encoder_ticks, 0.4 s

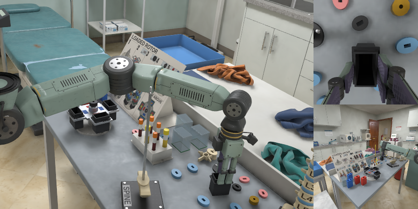R joints -8 102 99 63 75 88 -37, 819 -259 75, 0 0 -100, -29 -96 0, 33. Torso joints 618. Base. Camera 165 -917 788, 45 75 -48, 88 -47 8
1958,3209,3171,2770,2905,3046,1623,33,618,0,0,2048

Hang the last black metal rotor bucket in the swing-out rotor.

1959,3219,3165,2766,2899,3056,1625,26,618,0,0,2048
